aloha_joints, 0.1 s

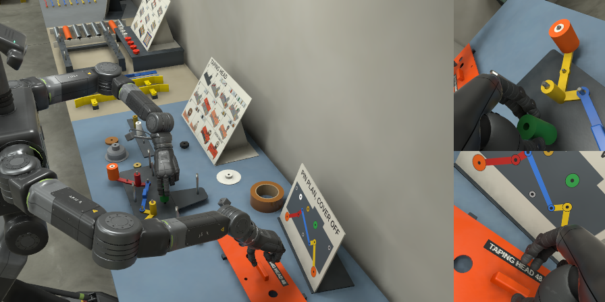R joints 89 62 -106 76 80 -37 22, 579 -440 73, 0 0 -100, 100 0 0, 38, tips 15 20 124, 24 73 125, 6 73 125, -10 40 66, -21 39 60. L joints 85 23 -99 94 106 -48 -39, 403 -46 85, 1 0 -100, 18 98 0, 21, tips 15 -27 124, 24 -63 125, 6 -64 125, -10 -43 56, -22 -42 51. Torso joints 338. Base. Camera 128 -1243 1063, 32 76 -56, 92 -38 1
[1.491, 0.401, -1.720, 1.644, 1.848, -0.840, -0.673, 0.22, 0.015, -0.027, 0.124, 0.024, -0.063, 0.125, 0.006, -0.064, 0.125, -0.010, -0.043, 0.056, -0.022, -0.042, 0.051, 1.551, 1.074, -1.848, 1.319, 1.394, -0.652, 0.387, 0.40, 0.015, 0.020, 0.124, 0.024, 0.073, 0.125, 0.006, 0.073, 0.125, -0.010, 0.040, 0.066, -0.021, 0.039, 0.060, 0.338, 0.000, 0.000, 0.000]

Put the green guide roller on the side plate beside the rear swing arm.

[1.470, 0.400, -1.730, 1.636, 1.833, -0.822, -0.684, 0.07, 0.017, -0.044, 0.119, 0.023, -0.056, 0.123, 0.006, -0.056, 0.122, -0.010, -0.042, 0.056, -0.021, -0.041, 0.052, 1.552, 1.074, -1.848, 1.320, 1.393, -0.652, 0.387, 0.40, 0.015, 0.020, 0.124, 0.024, 0.074, 0.125, 0.006, 0.074, 0.125, -0.010, 0.040, 0.066, -0.021, 0.039, 0.059, 0.338, 0.000, 0.000, 0.000]
